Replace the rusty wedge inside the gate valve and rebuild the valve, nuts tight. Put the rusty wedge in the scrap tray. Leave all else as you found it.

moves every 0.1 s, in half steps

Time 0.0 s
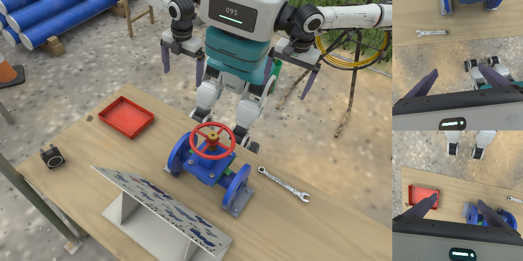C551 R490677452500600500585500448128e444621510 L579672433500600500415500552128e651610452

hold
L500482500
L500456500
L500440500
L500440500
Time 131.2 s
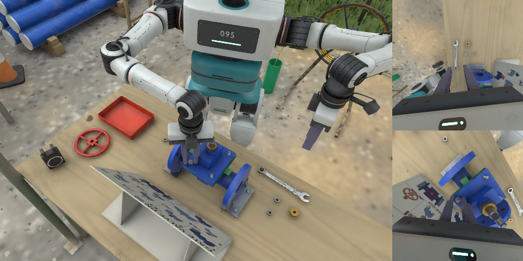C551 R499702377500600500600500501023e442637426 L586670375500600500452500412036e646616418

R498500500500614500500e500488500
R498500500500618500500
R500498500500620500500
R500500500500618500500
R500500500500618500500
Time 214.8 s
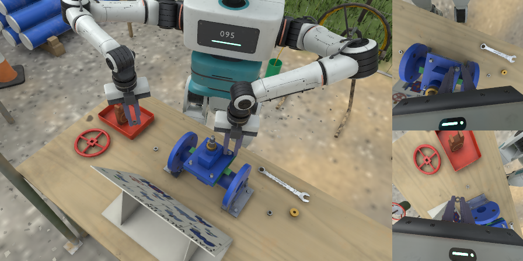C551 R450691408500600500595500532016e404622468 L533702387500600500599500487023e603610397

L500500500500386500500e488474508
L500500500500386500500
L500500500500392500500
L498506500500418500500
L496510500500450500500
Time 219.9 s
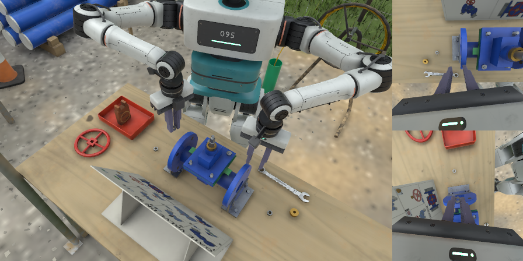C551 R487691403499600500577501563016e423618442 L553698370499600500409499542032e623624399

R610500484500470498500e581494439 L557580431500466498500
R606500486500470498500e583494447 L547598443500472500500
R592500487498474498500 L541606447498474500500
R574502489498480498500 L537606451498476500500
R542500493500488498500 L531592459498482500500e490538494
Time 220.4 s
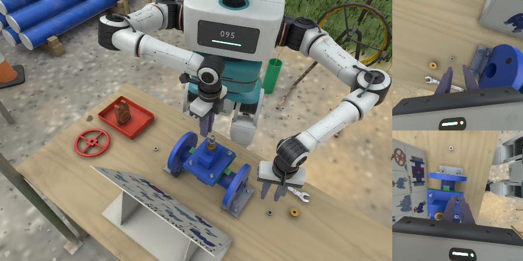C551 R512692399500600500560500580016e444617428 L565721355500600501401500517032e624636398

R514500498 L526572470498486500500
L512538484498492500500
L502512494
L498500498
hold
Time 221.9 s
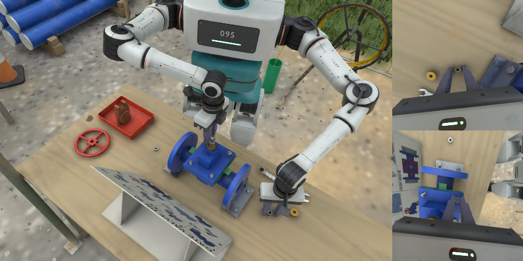C551 R515703399501600500557500582016e446623426 L570742350500600500400500507032e621644397

hold
hold
R498504500500550500500 L500500500500500500468
R498504500500600500500e504486502
R498504500500618500500
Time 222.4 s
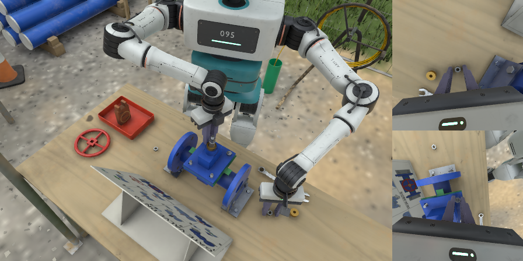C551 R515703399500600500588500547016e446622426 L570742350500600500400500507032e621644397

R498504500500618500500
R498504500500620500500e508482502
R498504500500620500500
R498504500500620500500
R498504500500620500500e506480504
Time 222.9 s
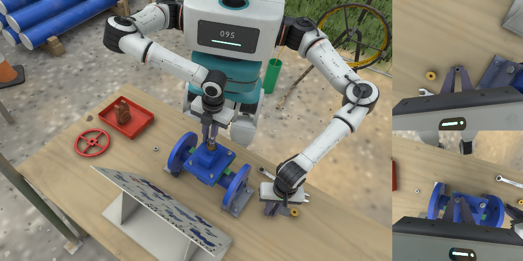C551 R515703399500600499587500451016e447617427 L570742350500600500400500507016e621645397

R498504500500620500500
R498504500500620500500
R498504500500620500500e508478504
R498504502500620500500
R498504502500620500500
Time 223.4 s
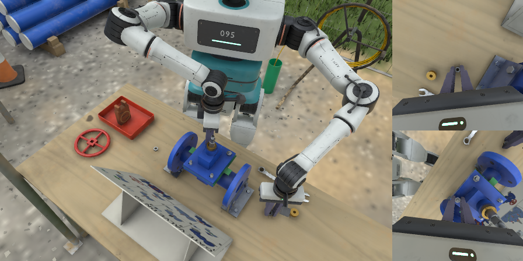C551 R515703399500600500482500402016e450611428 L570741350500600500400500507016e621644397

R500504502500618500500e514472508
R500504502500618500500
R500504502500620500500
R500504502500620500500
R500504502500620500500e522468510
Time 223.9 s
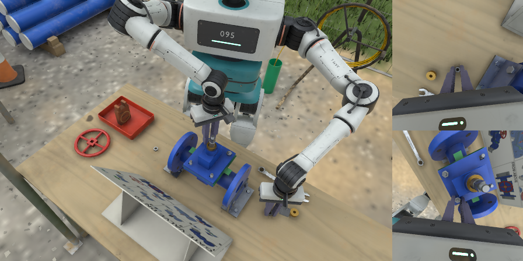C551 R515703399500600500404500473016e454605430 L570741350500600500400500507016e621644397

R500504500500620500500
R500504500500620500500
R500504500500620500500
R500504500500618500500
R500504500500618500500e536466515
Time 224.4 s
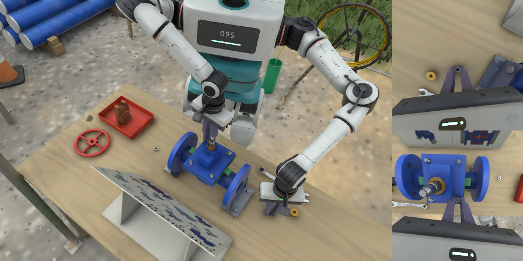C551 R515703399500600500433500575016e461596433 L570741350500600500400500507016e621644397

R500504500500612500500
R500504500500570500500
R500502500500526500500
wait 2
R500502500500500500510
R500502500500500500507
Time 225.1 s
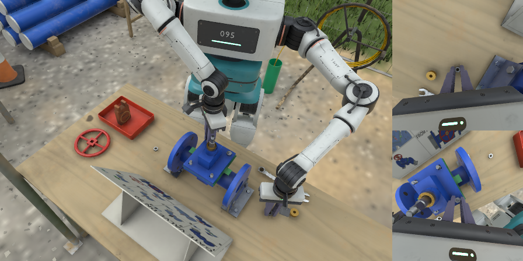C551 R515703399500600500470500596016e466592435 L570741350500600500400500507016e621644397

hold
hold
R500500498498496500500 L500496500
R498492500500480500500 L500470502500492500500
R498486504500458500500 L502440504500476500500
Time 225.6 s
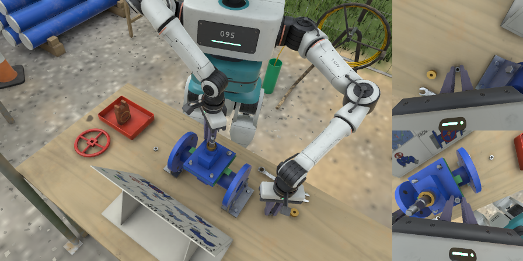C551 R515703399500600500464500593023e465592435 L570739350500600500400500505016e622643397

R498488504500426500500 L506430512500444500500
R500496502500398500500e482512494 L512436520500412500500e528462514
R500500500500384500500e470532484 L514450522502396500500e526466514
R500500500500382500500 L516460524502392500500
R498502498500382500500 L514464524502392500500
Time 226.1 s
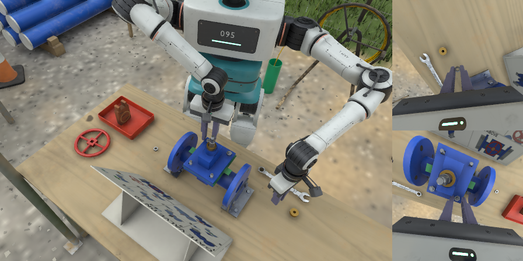C551 R514701400500600500404500528023e457598432 L573723355500600500427500432016e629634401

R500500500500382500500 L514464522500392500500
R502500500500382500500 L514466522500392500500
R500500500500382500500 L514466522500392500500e520476516
R498500500500382500500 L514464522500392500500
R500500500500382500500e488522494 L514464522500392502500
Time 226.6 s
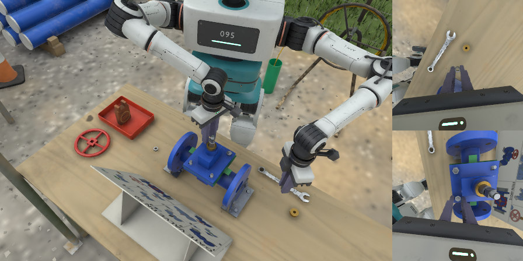C551 R514701400500600500433500425023e451607429 L577713361500600499519499402016e636629405

R502500500500382500500 L514464524502392502500
R502500500500382500500 L514466524502392500500
R498502500500382500500 L514466522500390500500
R498500500500382500500e490518496 L514464522500390500500e518484520
R500500500500384500500 L514464522502392500500e516482518
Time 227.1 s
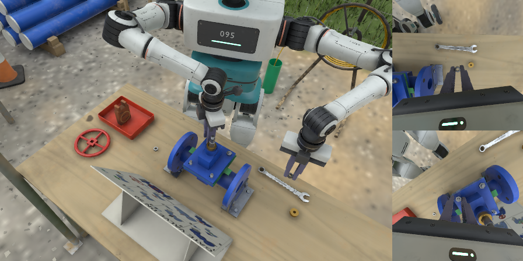C551 R514702399500600500527500404023e448614428 L581704366500600499590500457016e642625411

R502500500500382500500 L514466524502392500500e514482518
R500500500500382500500 L514466522502392500500
R500500500500382500500 L514464522502392500500
R500500500500382500500 L514464522500392500500
R500502500500382500500e498510498 L514468522500400500500
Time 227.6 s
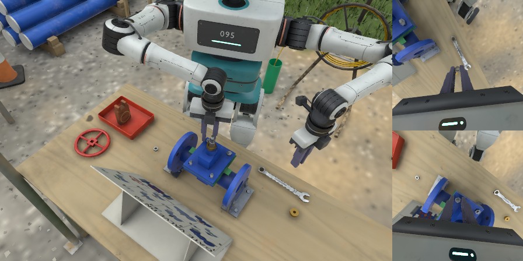C551 R515701400500600500600500493023e446620427 L585693373500600499578501563016e647622417

R500500500500382500500 L508480514502438500500
R500502500500388502500 L502494504502478498500
R500508498500416502500
R502514496500450500500
R502510498500476500500
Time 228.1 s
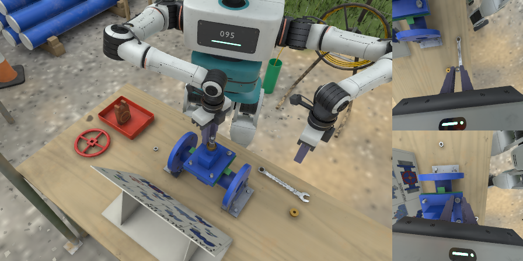C551 R515703399500600500570500571023e446623426 L586691375500600500558500582016e648621418

R500504498500492500477
hold
R500500500
hold
hold
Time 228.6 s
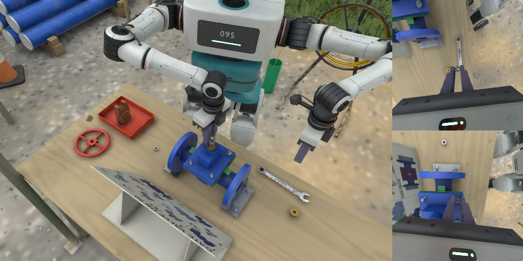C551 R515704399500600500568500574016e446624426 L586691375500600500558500582016e648621418

hold
R500500500498508500500
R500500500498550500500
R500500500500594500500
R500500500500614500500e504482502
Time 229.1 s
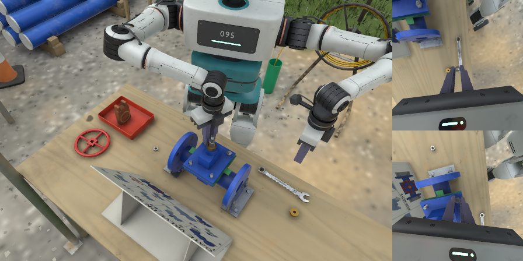C551 R515704399500600500590500545016e446623426 L586691375500600500558500582016e648621418

R500500500500618500500
R500500500500618500500 L500500500
R500500500500618500500e504480504
R498500500500618500500
R498500500500618500500
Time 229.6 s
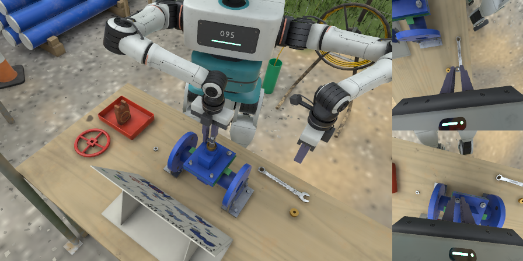C551 R515704399500600500579500439016e447618427 L586691375500600500558500582016e648621418

R498500500500618500500
R498500500500618500500e510478504
R498500500500618500500
R498500500500618500500
R498500500500618500500
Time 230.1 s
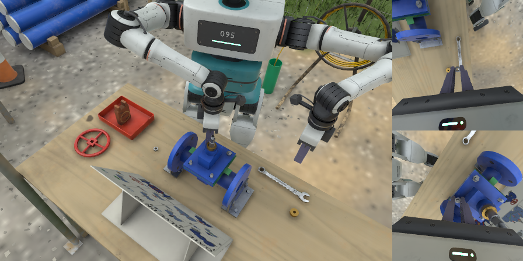C551 R515704399500600500480500402016e449613428 L586691375500600500558500582016e648621418

R498500500500618500500e514468508
R498500500500618500500
R498500502500618500500
R498500502500618502500
R498500502500618502500
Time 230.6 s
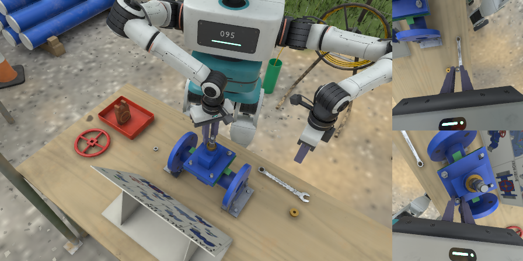C551 R515704399500600500403500475016e453605429 L586691375500600500558500582016e648621418

R498500502500618500500
R498500502500610500500
R500500502500568500500
R500500502500524500500
hold
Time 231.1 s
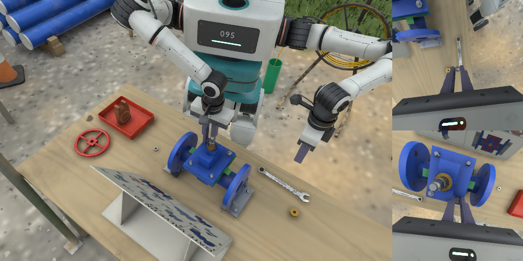C551 R515704399500600500412500548016e457600431 L586691375500600500558500582016e648621418

hold
R500500502500500500510
R500500502500500500507
hold
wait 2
R500498498
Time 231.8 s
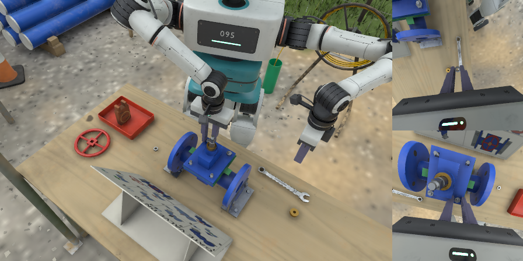C551 R515704399500600500413500549023e457600431 L586691375500600500558500582016e648621418

R500498498500496500500
R498492502500480500500e500496502
R498486504500458500500
R500490504500426500500
R500498502500400500500
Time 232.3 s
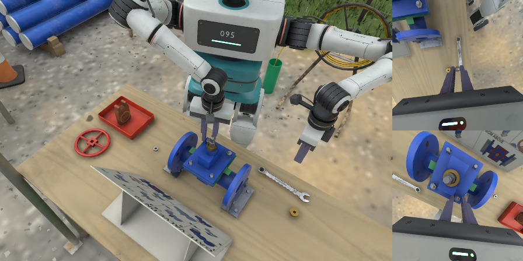C551 R515702399500600500404500527023e455601431 L586691375500600500558500582016e648621418

R500500500500390500500
R500500500500386500500
R500500500500386502500
R500500500500388502500e490522494
R500500500500388500500
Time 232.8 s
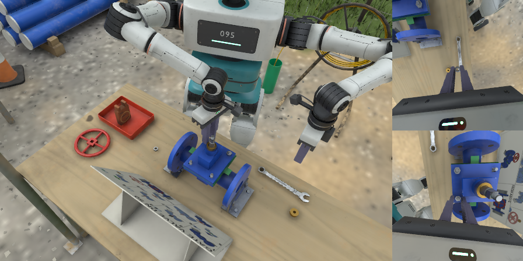C551 R514702400499600500437499423023e450609429 L586691375500600500558500582016e648621418

R500500500500386500500
R500502500500386500500e492522494
R500502500502386500500
R500500500502386500500
R500500500500386500500e496516496
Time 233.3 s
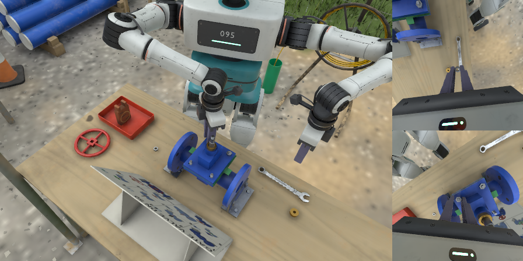C551 R514702400500600500538500408023e447616427 L586691375500600500558500582016e648621418

R500500500500386500500
R500500500500386500500
R500500500500388500500
R500500500500388500500
R500500500500386500500e498510498
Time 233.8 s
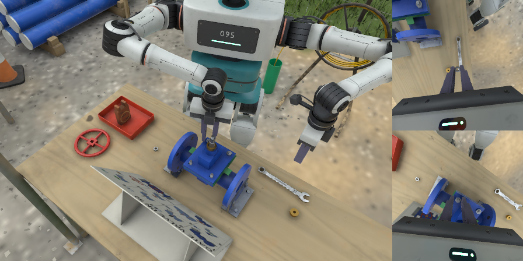C551 R515702400500600500599500490023e446621427 L586691375500600500558500582016e648621418

R500502500500392500500
R500506498500418500500
R502512496500450500500
R502510496500476500500
R500504498500494500477
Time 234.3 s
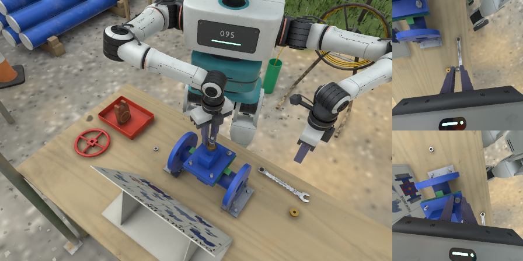C551 R515703399500600500586500551023e446624426 L586691375500600500558500582016e648621418

hold
hold
hold
hold
hold
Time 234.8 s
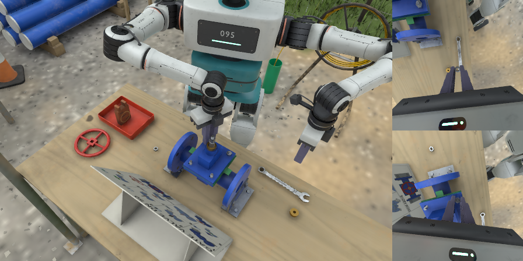C551 R515704399500600500586500552016e446624426 L586691375500600500558500582016e648621418

R500500500498508500500
R500500500498548500500
R500500500500590500500
R500500500500610500500e506482502
R500500500500614500500
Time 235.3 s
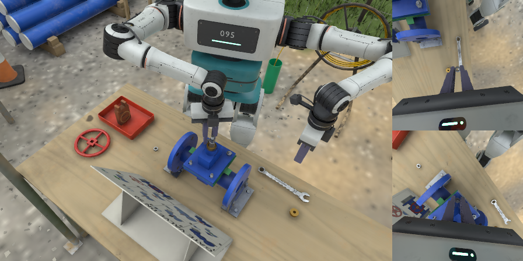C551 R515704399500600500600500498016e446621426 L586691375500600500558500582016e648621418

R500500500500614500500
R498500500500614500500e508482502
R498500500500616500500
R498500500500616500500
R498500500500614500500
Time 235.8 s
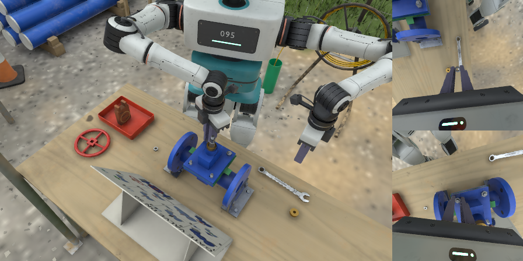C551 R515704399500600500544500410016e448617427 L586691375500600500558500582016e648621418

R498500500500614500500e508478504
R498500500500614500500
R498500500500616500500
R498500500500616500500e508476506
R498500502500614500500
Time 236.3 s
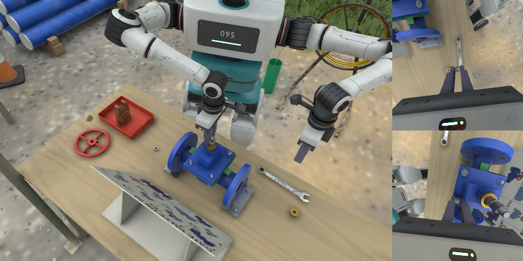C551 R515704399500600500450500413016e450611428 L586691375500600500558500582016e648621418

R498500502500614500500
R498500502500614500500e514472508
R498500502500614500500
R498500502500616500500
R500500502500616500500
